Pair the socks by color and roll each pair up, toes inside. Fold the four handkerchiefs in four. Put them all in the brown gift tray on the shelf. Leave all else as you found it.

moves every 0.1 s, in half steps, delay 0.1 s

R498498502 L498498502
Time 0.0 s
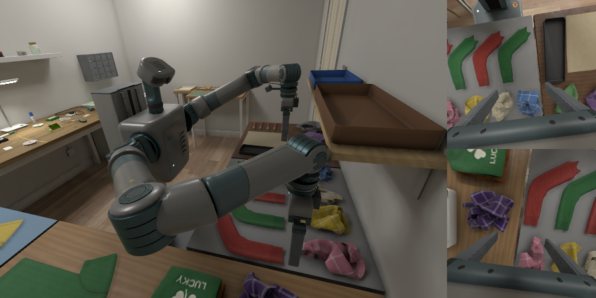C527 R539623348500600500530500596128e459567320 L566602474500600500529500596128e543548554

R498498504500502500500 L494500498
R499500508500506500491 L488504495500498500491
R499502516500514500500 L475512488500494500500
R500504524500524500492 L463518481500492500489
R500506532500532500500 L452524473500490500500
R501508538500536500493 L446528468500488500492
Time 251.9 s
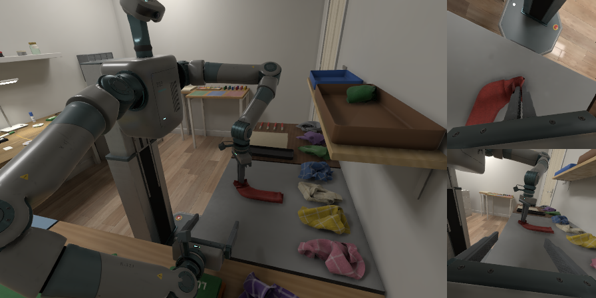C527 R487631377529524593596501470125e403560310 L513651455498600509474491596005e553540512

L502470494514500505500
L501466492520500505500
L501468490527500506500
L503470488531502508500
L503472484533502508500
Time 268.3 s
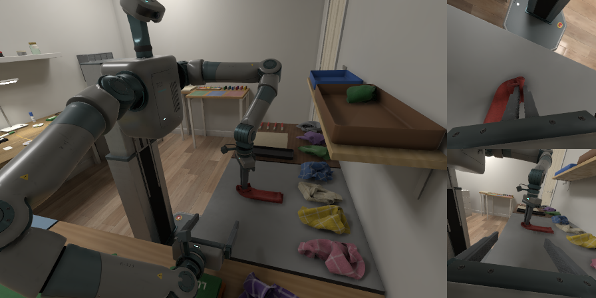C527 R487631377529524593596501470125e403560310 L516651444498600507478493597011e551537502

L498498502
hold
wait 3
L500500502500500500497
hold
hold
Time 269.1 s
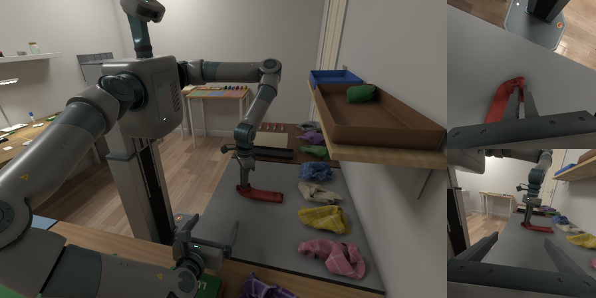C527 R487631377529524593596501470125e403560310 L516650444498600507478493597008e551536502

hold
L498502502
hold
L498500502500500500497
L500494502502496502500
L500486500506492502500
L504476498512488503500
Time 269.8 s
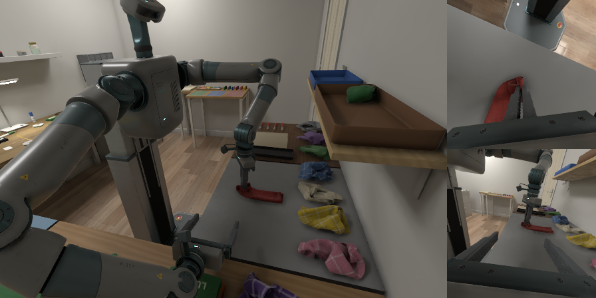C527 R487631377529524593596501470125e403560310 L516650444498600507477492597006e551536502

L506468496516484505500
L507466491519478507508
L505470490521474509500
L507474487521472509500
L509478485521470511500
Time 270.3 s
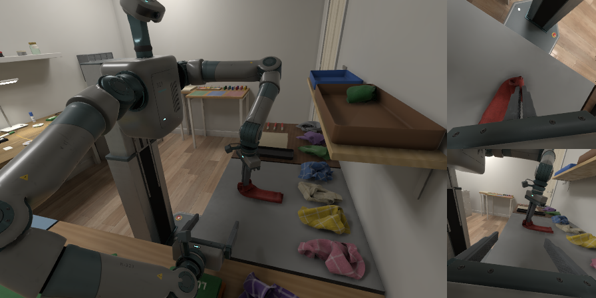C527 R487631377529524593596501470125e403560310 L517644442491598520463478590006e550534497

L511480485519470511506
L509482485519470511500
L509482485517470511500
L509486487517470511500
L513490487517470513500
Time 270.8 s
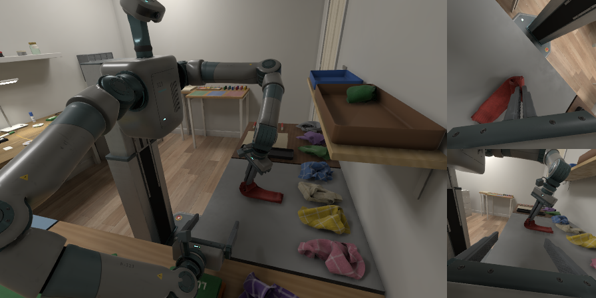C527 R487631377529524593596501470125e403560310 L520640439477593530446462575006e548537492

L515494487515470513500
L515498487515468513500
L515498489513468513500
L513498489513470513500
L513498491511474511500
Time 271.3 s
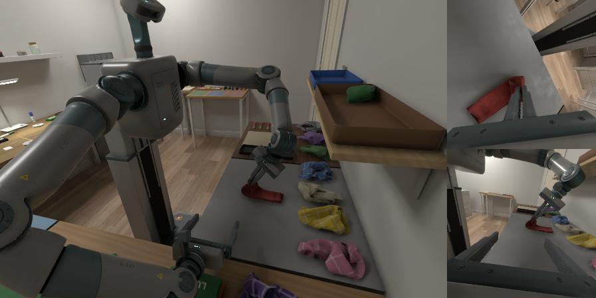C527 R487631377529524593596501470125e403560310 L523639435460585533435448556006e547544489

L509500491509480509500
L506500496504486506500
hold
hold
hold
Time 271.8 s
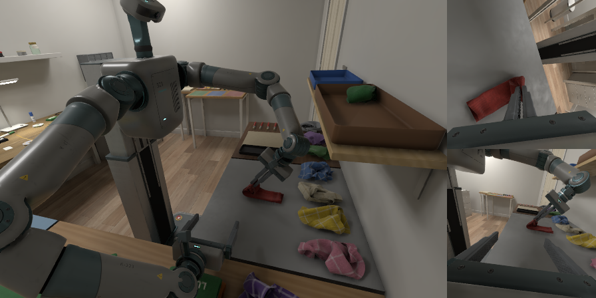C527 R487631377529524593596501470125e402559310 L525639434451581532432442545006e546547489

L500498502502500500500
hold
hold
hold
hold
hold
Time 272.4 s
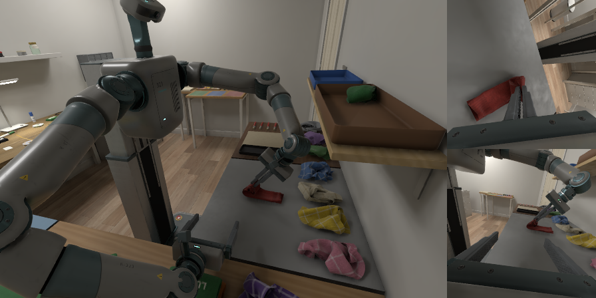C527 R487631377529524593596501470125e403560310 L525639434451581532432441544006e546547488

hold
L498500502500498502500
L500502502502494506500
L504506500505488510500
L506510500507484514500
L508514497509482515500
L508514497509484515500
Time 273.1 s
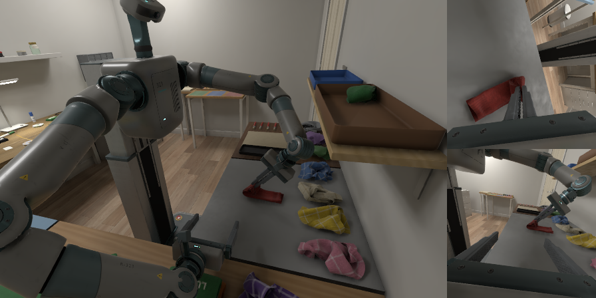C527 R487631377529524593596501470125e403560310 L526640433444577531433436537006e544553487

L510514495507486512500
L510512497507488510500
L512512497505490508508
L512510497502492506500
L512510497502494506500
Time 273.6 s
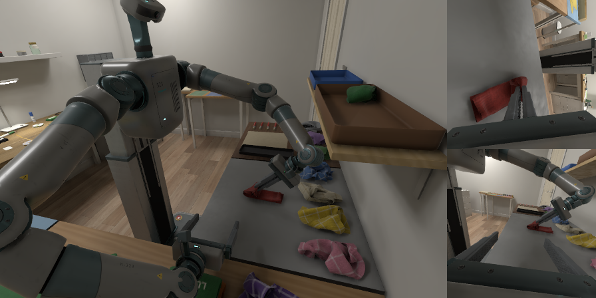C527 R487631377529524593596501470125e402559310 L529644432434569529436428527006e541561482

L510508497502494504500
L506506498502496504500
L504502500
L502502502
hold
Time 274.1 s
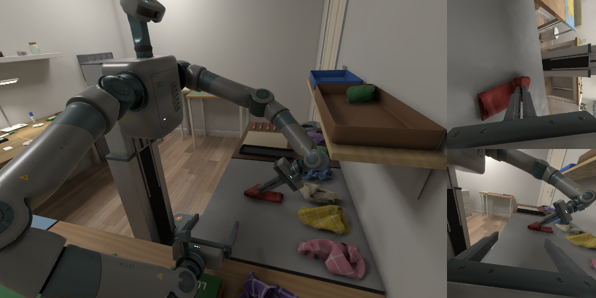C527 R487631377529524593596501470125e402559310 L531645431431567527438426524006e538564479

L498498504500498500500
hold
hold
hold
hold
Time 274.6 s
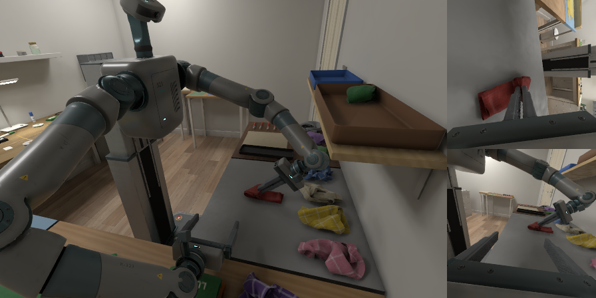C527 R487631377529524593596501470125e403560310 L531646431430567527438425523006e538564479

hold
L500500502498500494510
L500500502495500486507
L504500502490502477500e529452536
L506498502486500469508
L508498499483500463500
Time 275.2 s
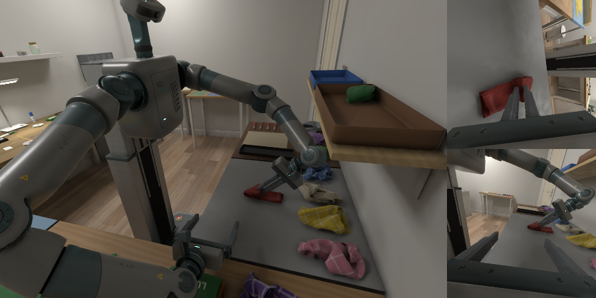C527 R487631377529524593596501470125e403559310 L532646431439576524429435527022e543557485

L508500497483500461511
L510498495483500459500
L514498495483500459510
L514496495483500459500
L514498497483500461507
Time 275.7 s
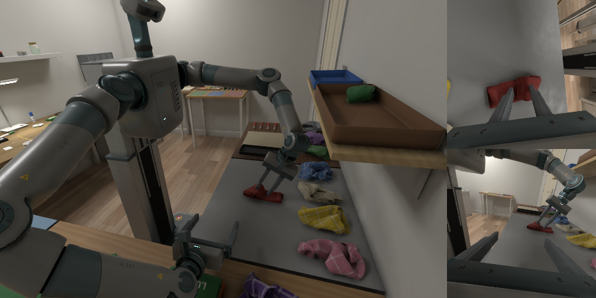C527 R487631377529524593596501470125e403559310 L535646429466593514413464534043e549542495

Re504502500 L512496497483500461500e505434508
L510494499483500461503
L504486500485500465500
L498480502488500471500
L492470505490500479500
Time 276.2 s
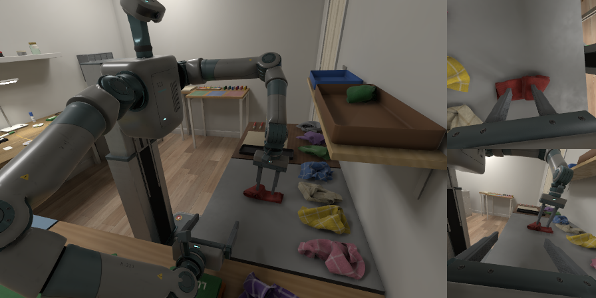C527 R487631377529524593596501470125e403559310 L537645429492600503407491536053e549530496

L488464507493500484503
L486460507495500486500
L484462507495498488500
L486468507497500490500
L490476507498500494500
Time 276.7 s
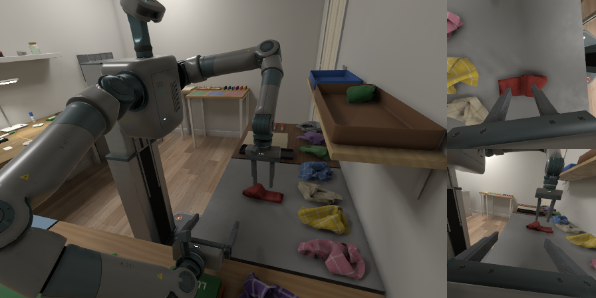C527 R487631377529524593596501470125e403559310 L534637430505600498407505536056e548516496

L494486504
hold
L498496502
hold
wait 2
L496500504500500498500
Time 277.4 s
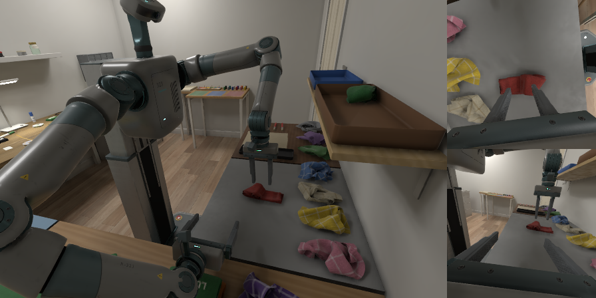C527 R487631377529524593596501470125e403559310 L533635430506600497407506536056e547515496

L490502507
L479506512
L471508514500500498500e502512498
L463510517
L461512517500500498497
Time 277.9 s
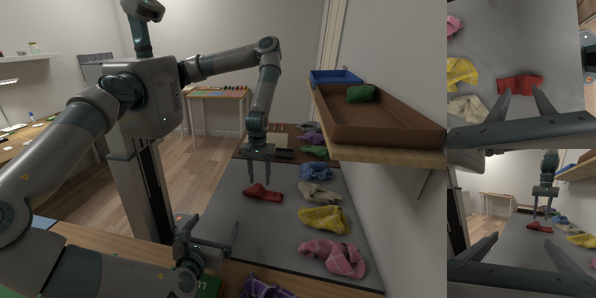C527 R487631377529524593596501470125e403559310 L531636431507600497407507536056e547515495

L459514519498500498500
L459514519
L461514519500500498500
L467518516500500498500
L477522512
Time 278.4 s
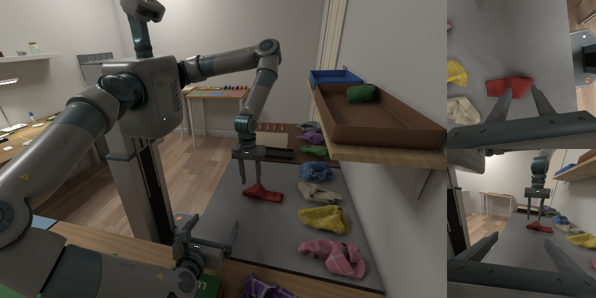C527 R487631377529524593596501470125e403559310 L521640435509600497407509536053e547518493

L486528507e506540500
L492532505e508556505
L496536504e509556507
L500534502e504546502
L500530502500500498500
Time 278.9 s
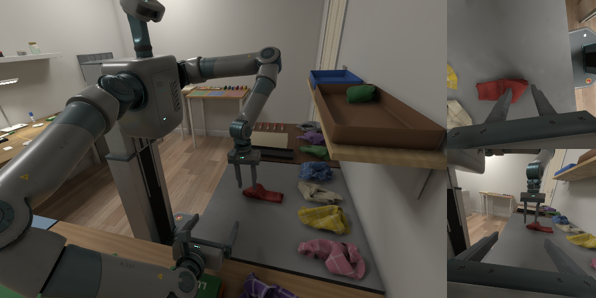C527 R487631377529524593596501470125e403559310 L519647436509600497407509536053e548527494

L498524502
L498516502
L498508502
hold
hold
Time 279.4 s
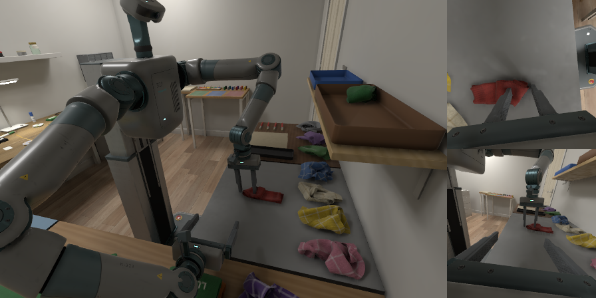C527 R487631377529524593596501470125e403559310 L519651436510599497407510536053e548530493

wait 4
L498504502
L498508502498500502500
L498510502
L498512502e505528512
L498498502500500500500e500502500
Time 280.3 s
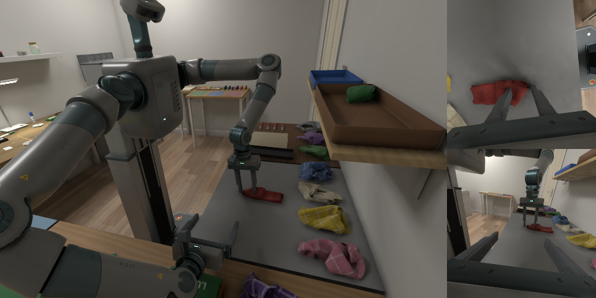C527 R487631377529524593596501470125e403559310 L519652436510599496407511536053e549532494

Le498496494
hold
hold
hold
L498500504500500502500
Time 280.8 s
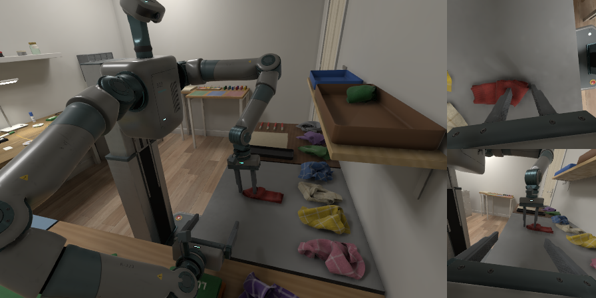C527 R487631377529524593596501470125e403559310 L519651436511599496407511536053e549531494

hold
L498502502500500502495
L500502502500500500500
L500502502498500496490
L502502500498500494490
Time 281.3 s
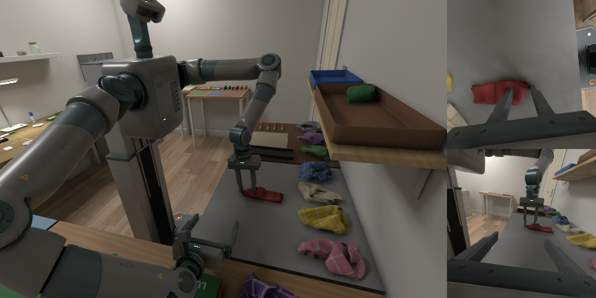C527 R487631377529524593596501470125e403559310 L520651436511599496407511536038e549531494

L504502500495500492496
L504502500495500490500e500514498
L506502500495500490492e502524506
L506502500497500492500
L506502502500500496495
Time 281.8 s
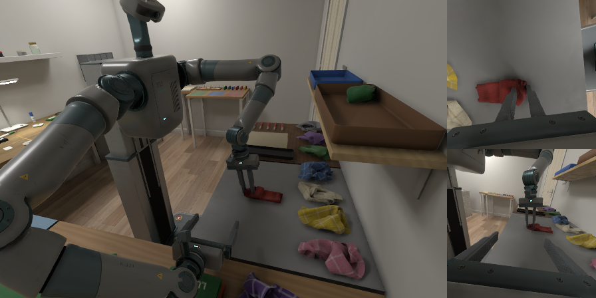C527 R487631377529524593596501470125e403559310 L521652435517598493408519535026e549534494

L508500499
L508500499500500504494
L508500499503500512500
L508500501507500520495
L508500501512500527500
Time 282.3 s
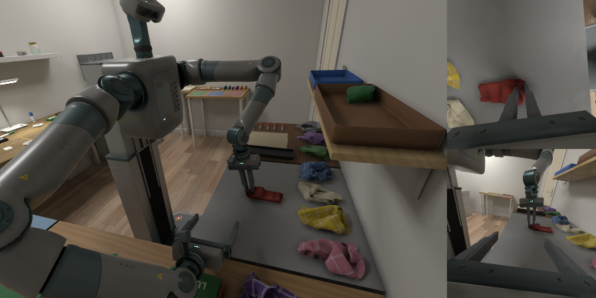C527 R487631377529524593596501470125e403559310 L522651435515599494408516535013e549533496

L506500500512500531496
L506500500512500531500
L504500500508500526500
L502502500505500516500
L500502502503500508500
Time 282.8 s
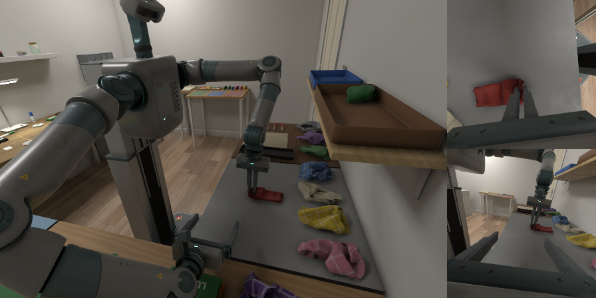C527 R487631377529524593596501470125e403559310 L524651434494600502407494536010e550534499

hold
hold
hold
L500498502
hold
hold
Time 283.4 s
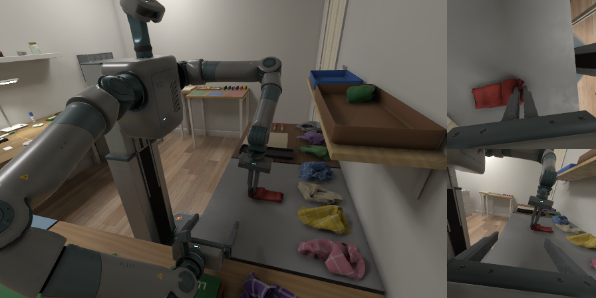C527 R487631377529524593596501470125e403559310 L524650434492600503407492536010e550534499

hold
hold
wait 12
L498502502500500500497
hold
hold
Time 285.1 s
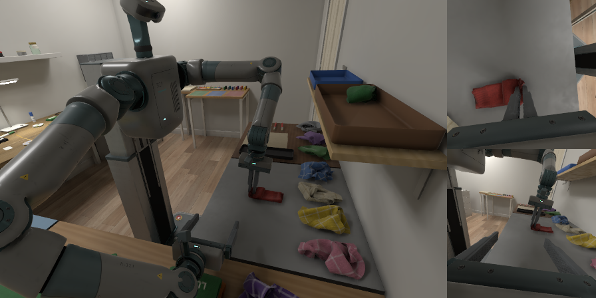C527 R487631377529524593596501470125e403559310 L523650434492600503407492536008e550534499

L500500502
hold
L500494502500500502500
L502488502500500506500
L504476502503500510500
L504466502505500514500
L506462500507500520500
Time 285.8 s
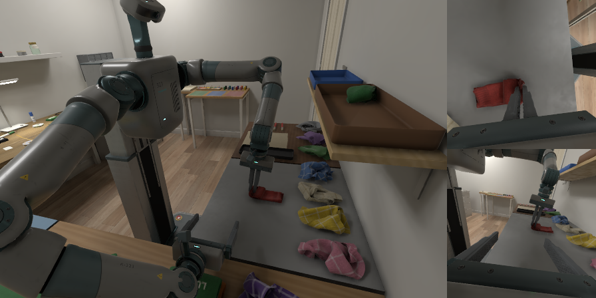C527 R487631377529524593596501470125e403559310 L524647434487599505408486536007e551534500

L508462499510500523500
L508466499512500529500
L508468497512500533500
L510474497513500535500
L514478495513500535500
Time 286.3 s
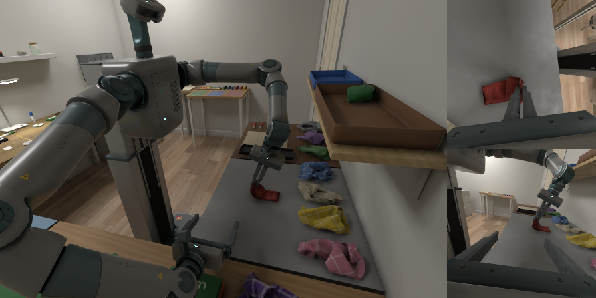C527 R487631377529524593596501470125e403559310 L526640433466593513413463533007e551538501

L518484495512500533500
L518488493512500531500
L514492497510500525500
L508494497507500518500
hold
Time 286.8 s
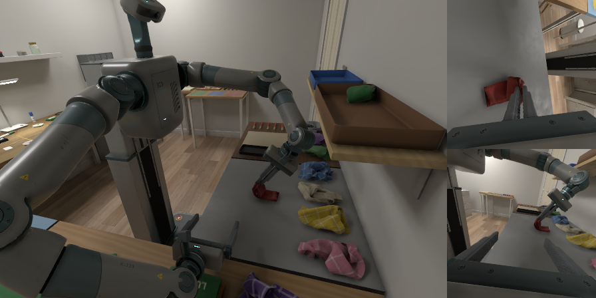C527 R487631377529524593596501470125e403559310 L530637432446582520424442529007e548548494

L500498502
hold
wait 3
L498500502500500502500
L498502502
L500506502500502504500
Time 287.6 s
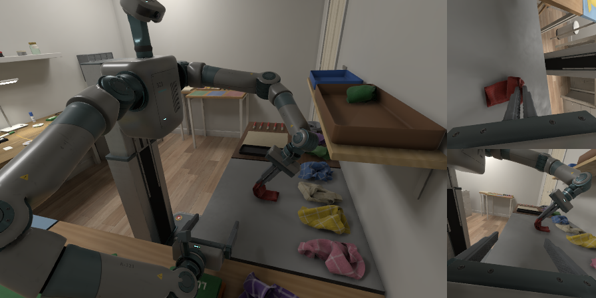C527 R487631377529524593596501470125e403559310 L530637432445581521425441529007e548549493

L500508502502502506500
L500512502502500506500
L498512502502500506500
L498512504503500508500
L500512502503500508500
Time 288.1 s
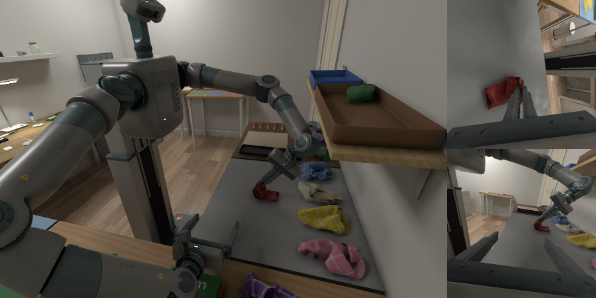C527 R487631377529524593596501470125e403559310 L531640432442578523427438528007e546552491

L500512500503500508500
L500512500502500506500
L498510502502500504500
hold
hold
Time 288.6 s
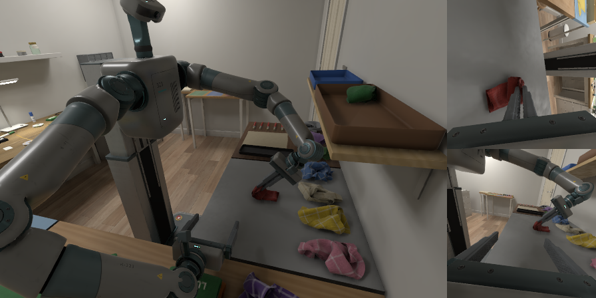C527 R487631377529524593596501470125e403559310 L531643431438575524430434527007e544557488

hold
L498496502498500496500
L496494504495500492500
L492486507493500482500
L488482507490500475500
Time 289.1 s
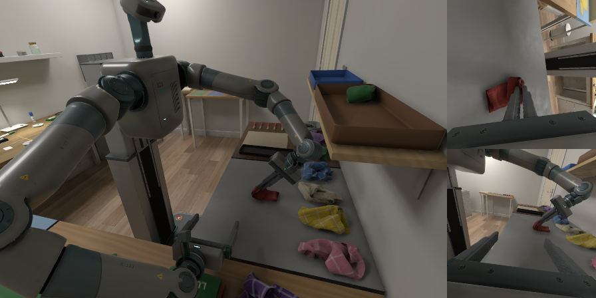C527 R487631377529524593596501470125e403559310 L530642432442578523427437528007e546554491

L486478507488500469500e525432538
L485482509486500467500e521424541
L483486509485500465500e517428535
L481494509485500465500
L478500508485500465500
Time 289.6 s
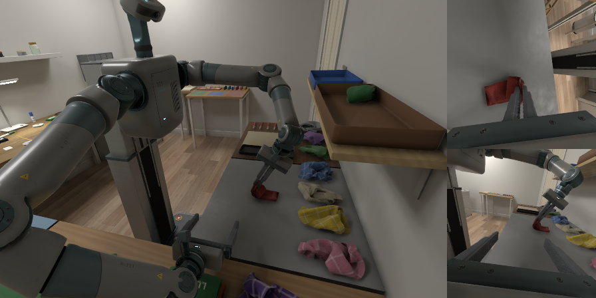C527 R487631377529524593596501470125e403559310 L528639433462591515415459533007e550541498

L479502510485500465500
L479502510485500465500
L479506510485500465500
L480510507485500465500
L482516507485500463500
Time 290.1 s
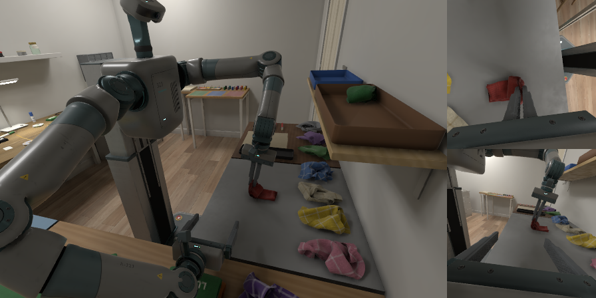C527 R487631377529524593596501470125e403559310 L523641435491599504407490536007e550526500

L484518507485500463500
L485522509485500465500e492504473
L486522507485500465500e497536480
L486522507486500467500
L488518505486500469500
